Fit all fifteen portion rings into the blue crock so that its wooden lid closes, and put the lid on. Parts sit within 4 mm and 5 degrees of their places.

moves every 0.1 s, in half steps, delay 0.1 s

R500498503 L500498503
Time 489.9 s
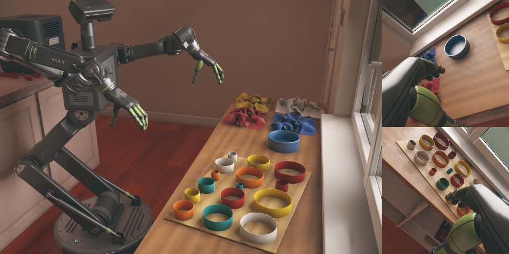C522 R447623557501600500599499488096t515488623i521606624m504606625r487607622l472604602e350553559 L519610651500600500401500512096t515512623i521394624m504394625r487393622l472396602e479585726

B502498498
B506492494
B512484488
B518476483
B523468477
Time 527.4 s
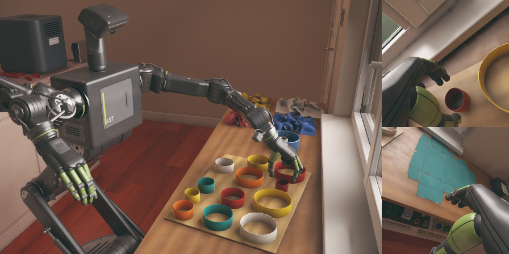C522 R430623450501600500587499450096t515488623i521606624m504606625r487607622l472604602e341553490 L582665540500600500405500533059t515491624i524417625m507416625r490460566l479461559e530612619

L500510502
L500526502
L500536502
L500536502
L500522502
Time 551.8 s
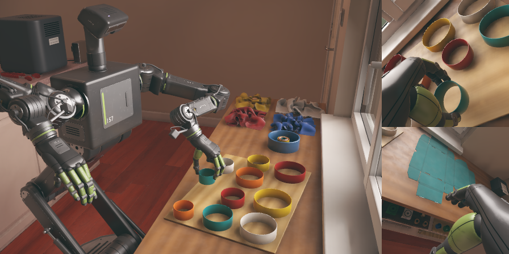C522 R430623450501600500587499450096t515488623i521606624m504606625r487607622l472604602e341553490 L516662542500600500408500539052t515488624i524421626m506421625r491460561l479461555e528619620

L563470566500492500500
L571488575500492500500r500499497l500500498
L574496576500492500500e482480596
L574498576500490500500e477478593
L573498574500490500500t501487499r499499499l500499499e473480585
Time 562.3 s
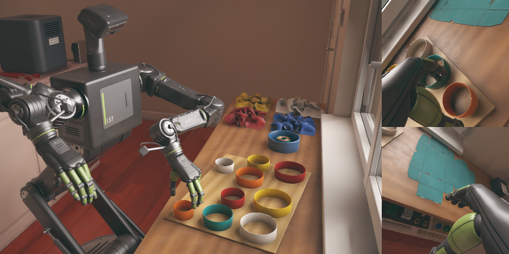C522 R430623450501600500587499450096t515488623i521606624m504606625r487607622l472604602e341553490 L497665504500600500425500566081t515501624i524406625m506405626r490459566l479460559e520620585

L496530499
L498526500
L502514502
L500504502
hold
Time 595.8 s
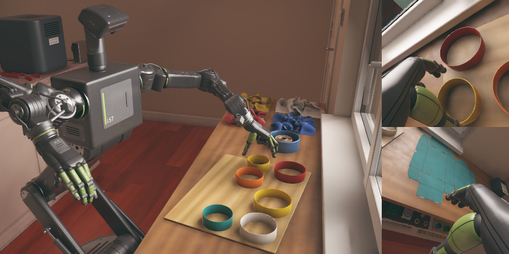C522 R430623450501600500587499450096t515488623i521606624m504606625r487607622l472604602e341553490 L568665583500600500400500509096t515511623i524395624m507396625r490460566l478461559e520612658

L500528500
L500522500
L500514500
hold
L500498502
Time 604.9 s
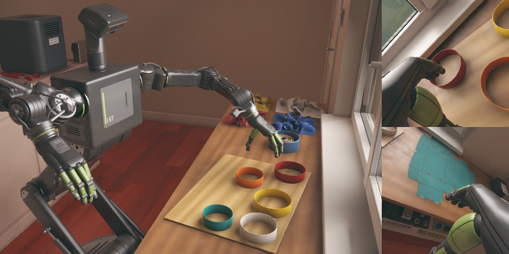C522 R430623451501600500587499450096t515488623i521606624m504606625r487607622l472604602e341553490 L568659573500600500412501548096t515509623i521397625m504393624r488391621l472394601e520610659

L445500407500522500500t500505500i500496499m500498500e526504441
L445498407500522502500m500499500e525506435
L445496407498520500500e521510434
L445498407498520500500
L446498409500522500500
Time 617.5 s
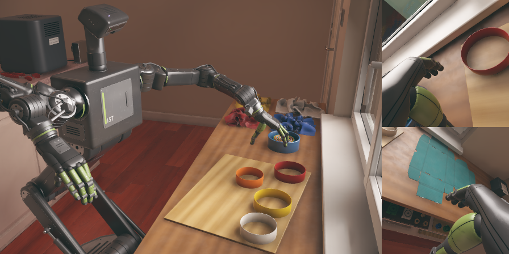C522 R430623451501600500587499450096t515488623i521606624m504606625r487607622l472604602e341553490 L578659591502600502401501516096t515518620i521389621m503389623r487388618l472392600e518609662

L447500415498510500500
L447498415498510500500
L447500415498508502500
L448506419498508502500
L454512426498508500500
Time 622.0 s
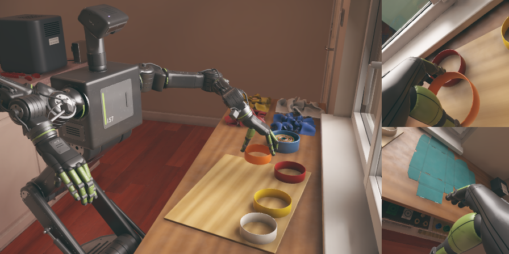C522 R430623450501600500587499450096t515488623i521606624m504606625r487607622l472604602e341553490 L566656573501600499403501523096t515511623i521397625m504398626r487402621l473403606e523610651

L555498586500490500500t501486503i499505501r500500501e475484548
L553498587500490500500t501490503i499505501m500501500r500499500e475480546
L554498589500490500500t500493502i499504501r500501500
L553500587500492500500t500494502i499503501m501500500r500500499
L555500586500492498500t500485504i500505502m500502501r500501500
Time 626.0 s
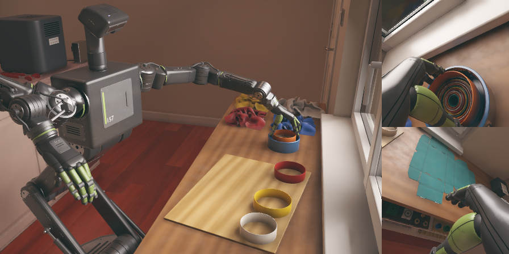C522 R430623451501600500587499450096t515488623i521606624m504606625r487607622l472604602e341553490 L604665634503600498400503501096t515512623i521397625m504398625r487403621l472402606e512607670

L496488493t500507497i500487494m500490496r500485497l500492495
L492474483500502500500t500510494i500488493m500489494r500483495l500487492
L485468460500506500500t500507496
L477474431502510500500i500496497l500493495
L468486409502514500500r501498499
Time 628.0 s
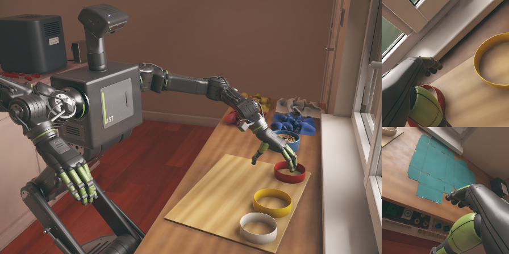C522 R430623450501600500587499450096t515488623i521606624m504606625r487607622l472604602e341553490 L573659542502600499410503545096t516521618i521385619m504385620r488384616l473390598e529613631

L462498400500514500500e501498418
L462498400500514500500
L464498399500514500500
L464498399500514500500
L464496399498514500500
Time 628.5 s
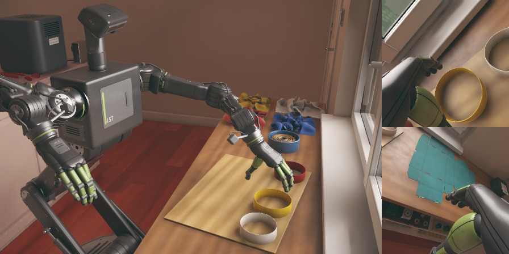C522 R430623450501600500587499450096t515488623i521606624m504606625r487607622l472604602e341553490 L563660514501600499418501557096t516521618i521385619m504385620r488384616l473390598e528613607

L465496401498516500500e473492412
L463500404500516498500e466490409
L464506406500514498500e456494409
L471516422498510500500
L481528449498506500500
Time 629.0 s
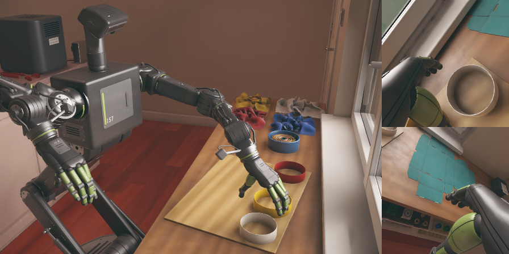C522 R430623450501600500587499450096t515488623i521606624m504606625r487607622l472604602e341553490 L553661486501600499426501568096t516521618i521385619m504385620r488384616l473390598e519612581

L491526475498504498500e480504474
L497512495
hold
hold
hold
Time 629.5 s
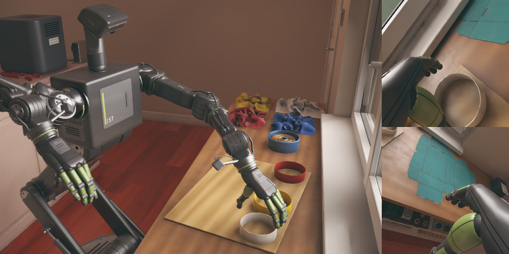C522 R430623450501600500587499450096t515488623i521606624m504606625r487607622l472604602e341553490 L551665481501600499428502570096t516521618i521385619m504385620r488384616l473390598e514613573

L500498502
L500500502
L500512500
L502524498
L502530498
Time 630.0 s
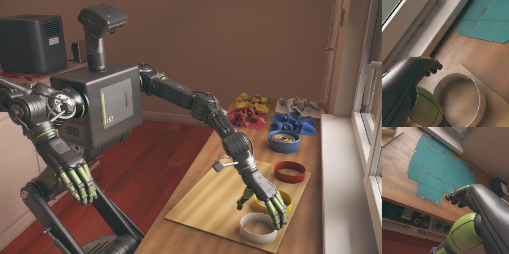C522 R430623450501600500587499450096t515488623i521606624m504606625r487607622l472604602e341553490 L551667481501600499428502570096t516521618i521385619m504385620r488384616l473390598e514613573

L500528500500500500500
L501514504
L498502502
hold
L498498502
hold
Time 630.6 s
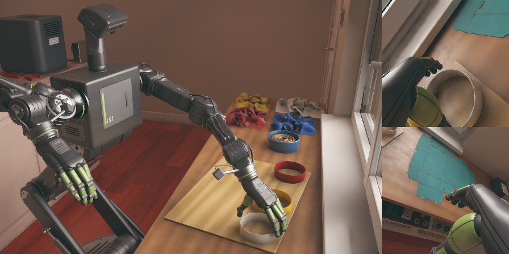C522 R430623450501600500587499450096t515488623i521606624m504606625r487607622l472604602e341553490 L552672480501600499428502570096t516521618i521385619m504385620r488384616l473390598e512616571

hold
L501498504
L501496506
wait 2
L498498502
hold
Lt499495503i500506504m500504503r500505503l499506504
L498500500
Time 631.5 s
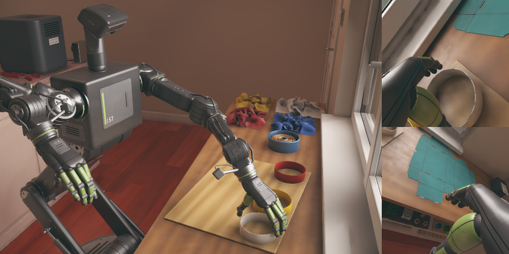C522 R430623450501600500587499450096t515488623i521606624m504606625r487607622l472604602e341553490 L552672481501600499428502570096t516521618i521385619m504385620r488384616l473390598e512616572

Li500508504m500505503r500505503
L496498501t500495503m500505503r500505503
Li500504501m500505502r500505502
Li500501501m499500500r500506502l499499499
L500498502t500485503i500509503m500503500r500505501
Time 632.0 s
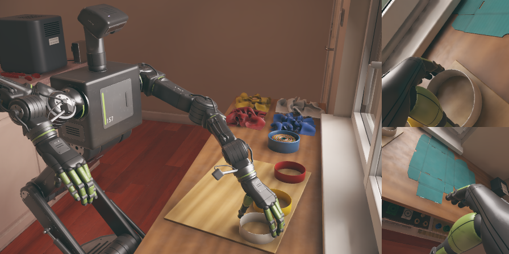C522 R430623450501600500587499450096t515488623i521606624m504606625r487607622l472604602e341553490 L551672481501600499428502570096t515516622i521393624m504392624r488392621l473398604e512616572

Lt501471504i500516504m500506500l500499500
Lt501470504i500519505m500508501
Lt501476504i499522505m500511502r500503500l500499500
L498488502t500481504i499517504m500509502r500507500l500504502
L498468502t500486504i499514504m500507502
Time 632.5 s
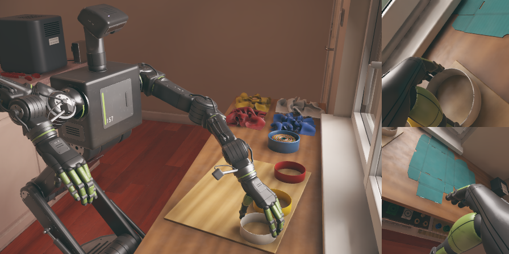C522 R430623450501600500587499450096t515488623i521606624m504606625r487607622l472604602e341553490 L551672481501600499428502570096t515511623i521393624m504394624r488397622l472398604e512616572

L502444508t500487504i499511503m500504501r499500500
L506426519500498500500t500489503i499508502m500502500r500499500
L513430542500494500500t500490503i499507502m501501500e535466542
L523452571500490500500t500492503e545478568
L532476591500488502500t500493502i500506501e546490580
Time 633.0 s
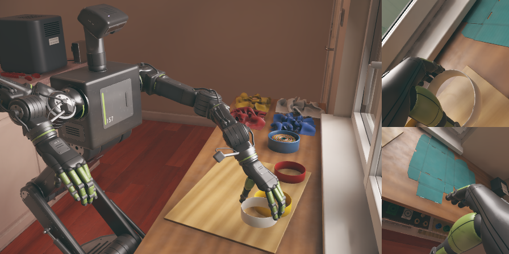C522 R430623450501600500587499450096t515488623i521606624m504606625r487607622l472604602e341553490 L553658485501600499427502568096t515515622i521395624m504395625r488399622l473404607e518610578

L536490601500486502500m500501500
L534496601500486502500
L534500601502486500500t500501500i500495499m500498500r500494500l499493496
L533500599502486500500
L527500580500490502500i500495499m500498500l499493496
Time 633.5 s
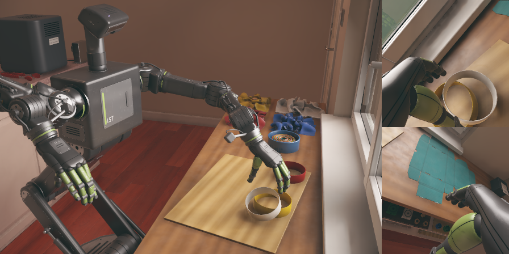C522 R430623450501600500587499450096t515488623i521606624m504606625r487607622l472604602e341553490 L562655511502600499418502558096t515509624i521399625m504396625r488398622l473403606e528610602

L513498540l499494497
L502498510
hold
Lt500502499i500498499m500497499r500497499l500497498
L492494490505500495500t501510495i500491495m500491495r500491495l501495496
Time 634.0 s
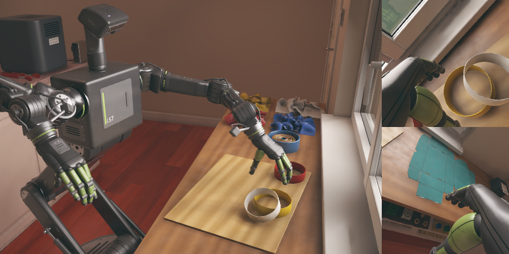C522 R430623450501600500587499450096t515488623i521606624m504606625r487607622l472604602e341553490 L565655521501600499416501554096t515512623i521394624m504394625r488393622l472396602e529610611

L484486471514502487500m500491495r500491495
L476486456519504482500
L473492449522502479500l500496497
L470498447524502479500
L470500447524504479500
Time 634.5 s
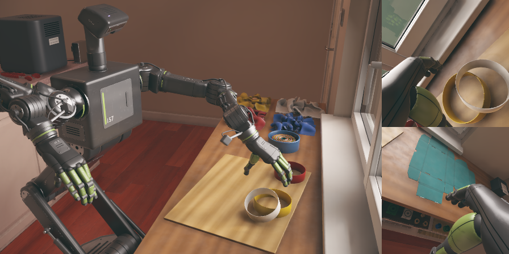C522 R430623450501600500587499450096t515488623i521606624m504606625r487607622l472604602e341553490 L561653513513598512417504556096t516521618i521386619m504385620r488384617l473394601e527607598

L473508449524504479500
L473516449523502481500l499496497
L477524460517502484500
L487532478510502490500e471510459
L494526493505500495500e483506479
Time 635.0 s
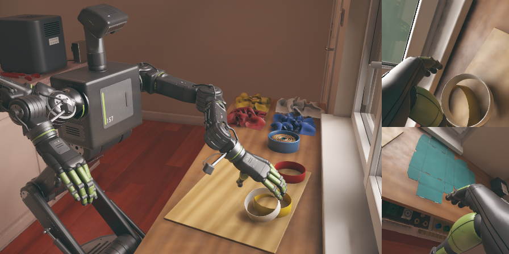C522 R430623450501600500587499450096t515488623i521606624m504606625r487607622l472604602e341553490 L555656499531590532420507559096t516522618i521385619m504385620r488384617l473393600e517607575

hold
Ll499496497
hold
hold
L503510505498500500500l499496497
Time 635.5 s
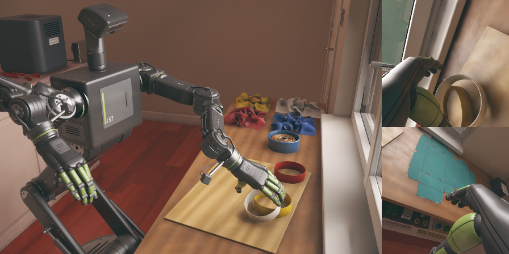C522 R430623450501600500587499450096t515488623i521606624m504606625r487607622l472604602e341552490 L554660498533588534420507559096t516522618i521385619m504385620r488384617l473392599e515608573

L509526512496500501500
L512532516
L514530516l499497498
L508520510
hold
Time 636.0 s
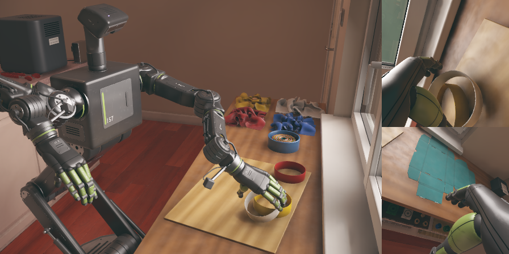C522 R430623450501600500587499450096t515488623i521606624m504606625r487607622l472604602e341552490 L556666501532589533420508559096t516522618i521385619m504385620r488384617l473389598e516611575

hold
L500500502t499497501i500503502m500502502r500503502l500502501
Lt499493504i500506503m500505503r500506503l500505503
Li500506503m500505503r500506503l500504503
Lt500494503i500506503m500506503r500506503l500505504
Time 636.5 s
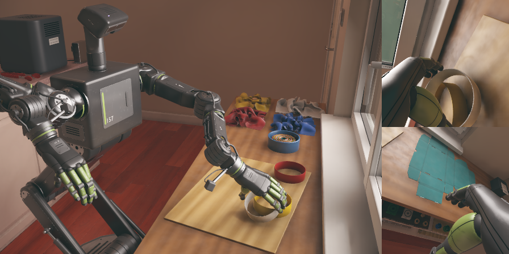C522 R430623450501600500587499450096t515488623i521606624m504606625r487607622l472604602e341553490 L557668501532589533420508559096t515518620i521389621m504388622r488388619l472391598e516612576

Lt501495502m500505503r500504502l500504503
Lt500487504i500504501m500503500r500505502l500505503
Lt500474505i500510503m500505500r500503501
Lt501466505i500515503m500507500
Lt501474504i499514504
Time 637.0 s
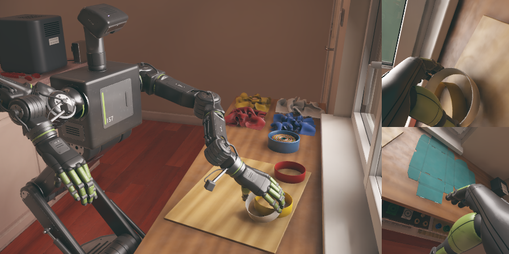C522 R430623450501600500587499450096t515488623i521606624m504606625r487607622l472604602e341553490 L557668501532589533420508559096t514510624i521391622m504391624r488394622l472397603e516612576

L501496504t501474504i499518505m500511502r500505501
L501486504t500477503i499515504m500508501r500504501
L500472502t500485503i499511503m500506501r500503501
L498460502t500490502i500507502m500503500r500501500
L498454502t500493502i500505502
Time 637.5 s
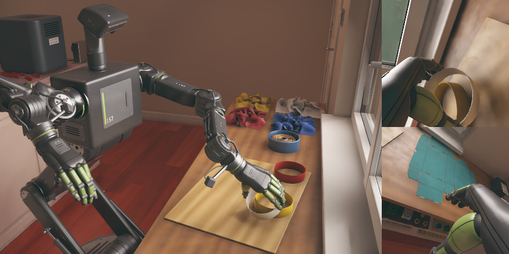C522 R430623450501600500587499450096t515488623i521606624m504606625r487607622l472604602e341553490 L557664501532589533420507559096t515510624i521391622m504391624r487396622l472397603e516611576

L500456502t499496501i500504501m500502500r500499500
L500462502t499497501i500503501m500501501
L498476502t499490502i499508502m500504501r500501500
Lt500479504i499513503m500508501r500502501
Lt501470504i499517504m500510501r500503501
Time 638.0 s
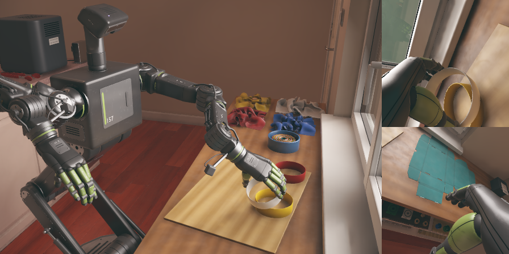C522 R430623450501600500587499450096t515488623i521606624m504606625r487607622l472604602e341552490 L557655501532589533420508559096t514512623i521392622m504392624r487396622l472397603e518606577

L500498502t501475504i499513504m501507501r500503501
L501498506t501483504i499510504m501507502r500501500l500502501
L507494521498498500500t500490503i500508504m501505502r500499500e512492518
L515492542496496501500t500493502i500507503m500505502e524488536
L524492564494492501500t499492502i499508503m500506501
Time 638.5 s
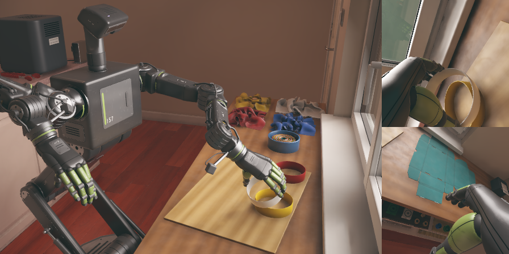C522 R430623450501600500587499450096t515488623i521606624m504606625r487607622l472604602e341553490 L558655504532589532419508558096t515512623i521391623m504392625r487395622l472399603e519606579

L528496582492490502500t500493502i499506502m500503501r500499500
L532498593490488502500t500493502i499504501m500502500
L535498599490486502500
L535496599491488504500e522500595
L535496599491488504500m501500500e516498595
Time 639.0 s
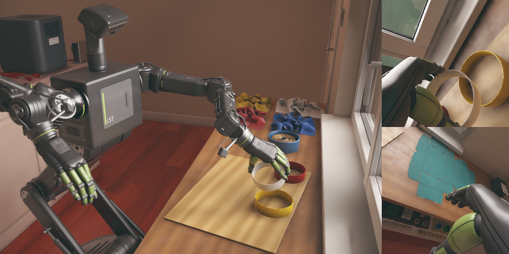C522 R430623450501600500587499450096t515488623i521606624m504606625r487607622l472604602e341553490 L566654528528592527413511549096t514515622i521393624m504394625r487394622l472399604e528606601

L535498599491486504500t501492503i500501501e509498592
L536500601491486504500t501493502r500499499e504498593
L535498599491488504500t500502499m499500500l500497499
L535498599491488504500t500504499m499500500
L531498587493488504500
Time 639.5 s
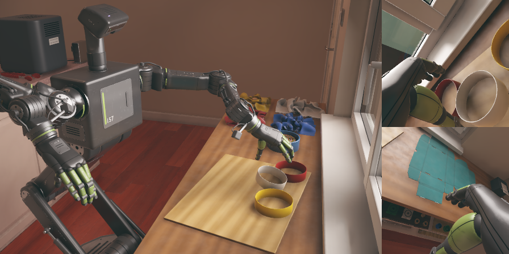C522 R430623450501600500587499450096t515488623i521606624m504606625r487607622l472604602e341553490 L576654555521595521408512537096t515510624i521395624m504394625r487394621l472397603e530606627

L519498549
hold
L500500498500500500500
hold
hold
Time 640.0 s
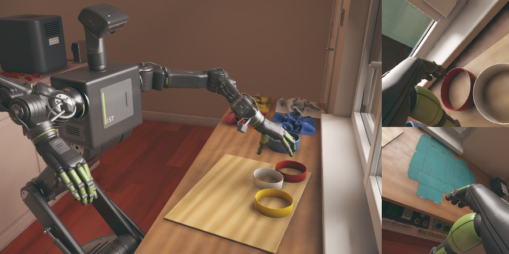C522 R430623450501600500587499450096t515488623i521606624m504606625r487607622l472604602e341553490 L579654563519596520406512533096t515512623i521395624m504394625r487393621l472396602e529606637

hold
hold
hold
L494502489495500505500t500508496i500490495m500491495r500491495l500492494
L485508477490502510500t500511495
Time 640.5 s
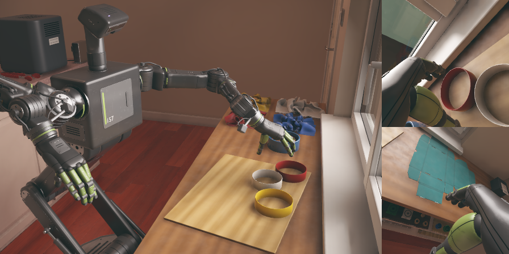C522 R430623450501600500587499450096t515488623i521606624m504606625r487607622l472604602e341553490 L579654563519596519406512533096t515512623i521395624m504394625r487393621l472396602e529606637

L479512468484504514500t500509495
L478514462481502516500l500497498
L475522460481502516500
L478530464483502516500
L484534475488502511500t500500499
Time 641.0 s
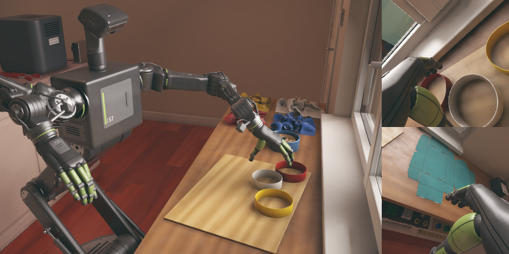C522 R430623450501600500587499450096t515488623i521606624m504606625r487607622l472604602e341553490 L572660552505600504406504534096t515522618i521385619m504385620r487384616l472387596e529609634

L491532488493502506500
L498518498
hold
L500498502
hold
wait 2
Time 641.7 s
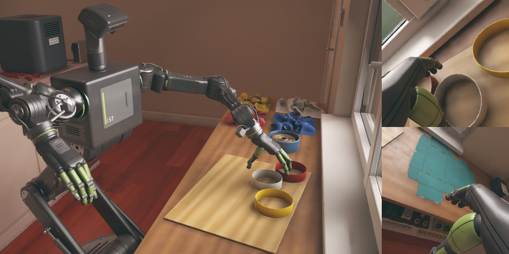C522 R430623450501600500587499450096t515488623i521606624m504606625r487607622l472604602e341553490 L571665549501600499406502535096t515521618i521385619m504385620r487384616l472387596e528613633

hold
L500500500
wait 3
L498482500500502500500
L498470500500504500500e503482503
L500474502500512500500e502484508
L500490502500520500500e499490515
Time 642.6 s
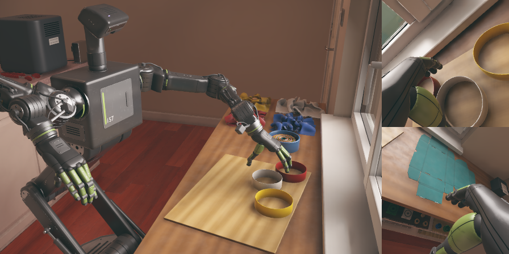C522 R430623450501600500587499450096t515488623i521606624m504606625r487607622l472604602e341553490 L571662549502600500407502537096t515521618i521385619m504385620r487384616l472387596e529611633

L498512502500518500500
L498526502
L500522502500502500500
hold
hold
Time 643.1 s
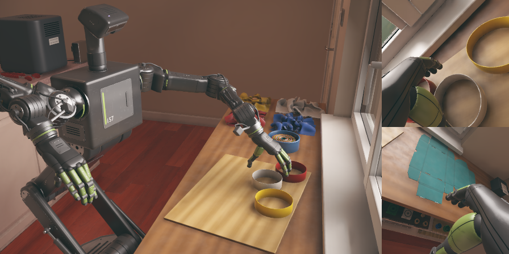C522 R430623450501600500587499450096t515488623i521606624m504606625r487607622l472604602e341553490 L571665549501600500411501546096t515521618i521385619m504385620r487384616l472387596e528612635

hold
L498512500
L498524500
L498530500
L498528500
L500516502
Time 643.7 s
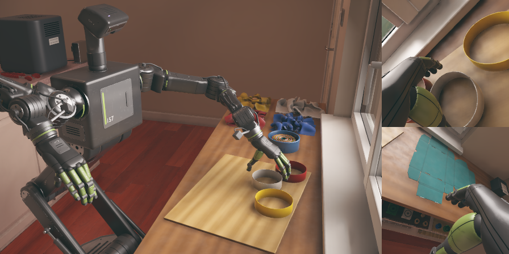C522 R430623450501600500587499450096t515488623i521606624m504606625r487607622l472604602e341553490 L570670549501600500411501546096t515521618i521385619m504385620r487384616l472387596e528614635

hold
hold
hold
L500500500t500490505i500508504m500511505r500511505l500510507
L500502502t500489506
Li500508504m500505503r500504503l500508505
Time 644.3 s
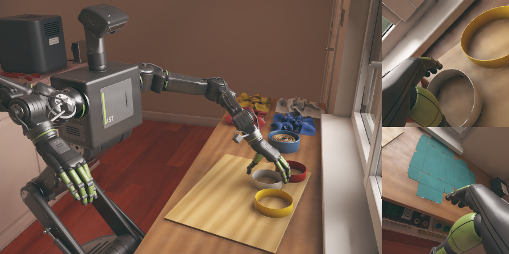C522 R430623450501600500587499450096t515488623i521606624m504606625r487607622l472604602e341553490 L570672549502600500411502546096t515520619i521386620m504387621r487386617l472389598e528615635

Lt500497501i500506502m500503501r500503501
Li500502501m501500500r500503501l500501501
Lt500494501i500504501m500501500
Lt500489502i500505501m500501500
Lm500502500
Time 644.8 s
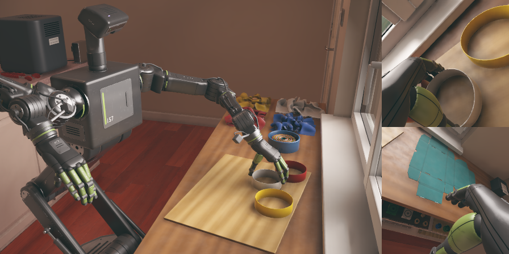C522 R430623450501600500587499450096t515488623i521606624m504606625r487607622l472604602e341553490 L570672549502600500411502546096t515514622i521392623m504393625r487396622l472397603e527615635

Lt500489504i500511504m500508501r500507500l501505502
L500496500t500493502i500510504m500508501
L498486500t500494502i500509503m500507501r500502500
L498476500t500493502i500506502
L500466502t500493502
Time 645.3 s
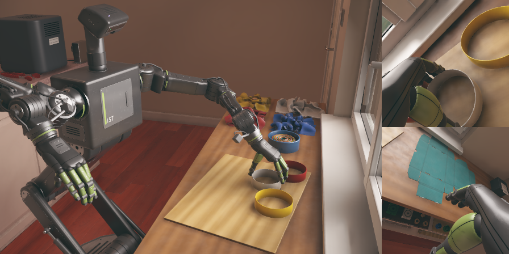C522 R430623450501600500587499450096t515488623i521606624m504606625r487607622l472604602e341553490 L570671549501600500411501546096t515514622i521394624m504395625r487401622l473403605e528615635

L500460502i499504501m500503500
L500462502t500494502i499504501
L500466500
L500478500t500492503
Lt500486504i500505502
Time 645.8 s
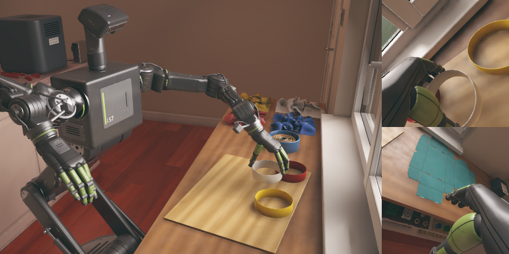C522 R430623450501600500587499450096t515488623i521606624m504606625r487607622l472604602e341553490 L570662549502600500411502546096t515515622i521394624m504396625r487399622l473403605e528611635

L500500502t500482505i500507503m500504501r500501500
Lm501505501
Lt500485504m501506501
Lt500487504
L501490504
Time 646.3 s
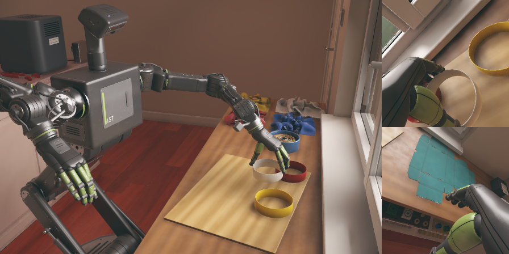C522 R430623450501600500587499450096t515488623i521606624m504606625r487607622l472604602e341553490 L570661549501600500411501546096t515513623i521393624m504394625r487399622l473403605e528611635

L502476510m500506501
L510468527500496500500t499487504i499507503e498480521
L519472551500492500500e494478538
L528480574500488500500
L536488591500486500500
